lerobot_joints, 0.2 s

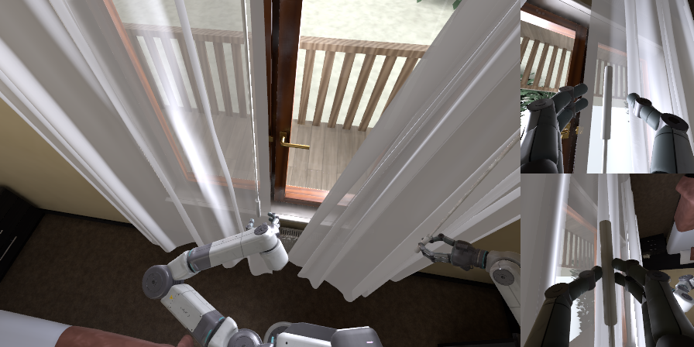R joints 135 97 -116 126 127 -58 -128, 478 -314 1204, 37 74 -56, -89 45 0, 11, tips 0 -14 145, 12 14 145, -12 14 146. L joints 76 68 -52 137 -132 104 166, 475 290 1199, 73 31 -61, -39 92 0, 56, tips 0 37 146, 12 -36 147, -12 -36 147. Torso joints 320. Camera 37 187 2210, 54 12 -83, 18 -98 -3
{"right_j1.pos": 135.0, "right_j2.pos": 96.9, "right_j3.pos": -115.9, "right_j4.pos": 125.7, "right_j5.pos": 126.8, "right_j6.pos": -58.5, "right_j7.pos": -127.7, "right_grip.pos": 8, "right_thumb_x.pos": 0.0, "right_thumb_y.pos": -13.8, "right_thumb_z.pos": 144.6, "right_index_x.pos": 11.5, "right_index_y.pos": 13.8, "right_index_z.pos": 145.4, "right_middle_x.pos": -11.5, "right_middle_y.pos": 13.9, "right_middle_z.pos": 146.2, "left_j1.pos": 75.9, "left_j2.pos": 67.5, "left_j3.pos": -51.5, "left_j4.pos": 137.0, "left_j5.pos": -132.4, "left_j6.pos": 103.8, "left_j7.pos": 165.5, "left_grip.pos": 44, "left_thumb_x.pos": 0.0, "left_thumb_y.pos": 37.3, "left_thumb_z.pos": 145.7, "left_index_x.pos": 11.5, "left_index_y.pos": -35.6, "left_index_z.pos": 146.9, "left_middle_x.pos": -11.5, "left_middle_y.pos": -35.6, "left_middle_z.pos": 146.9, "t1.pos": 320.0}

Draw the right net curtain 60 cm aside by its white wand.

{"right_j1.pos": 138.4, "right_j2.pos": 100.4, "right_j3.pos": -118.3, "right_j4.pos": 118.9, "right_j5.pos": 128.9, "right_j6.pos": -66.4, "right_j7.pos": -134.8, "right_grip.pos": 0, "right_thumb_x.pos": 0.0, "right_thumb_y.pos": 7.5, "right_thumb_z.pos": 133.8, "right_index_x.pos": 11.5, "right_index_y.pos": -2.2, "right_index_z.pos": 138.6, "right_middle_x.pos": -11.5, "right_middle_y.pos": -3.2, "right_middle_z.pos": 138.7, "left_j1.pos": 76.3, "left_j2.pos": 66.3, "left_j3.pos": -51.9, "left_j4.pos": 136.6, "left_j5.pos": -133.0, "left_j6.pos": 105.4, "left_j7.pos": 165.8, "left_grip.pos": 45, "left_thumb_x.pos": 0.0, "left_thumb_y.pos": 37.2, "left_thumb_z.pos": 146.0, "left_index_x.pos": 11.5, "left_index_y.pos": -35.9, "left_index_z.pos": 146.9, "left_middle_x.pos": -11.5, "left_middle_y.pos": -35.9, "left_middle_z.pos": 146.9, "t1.pos": 318.9}
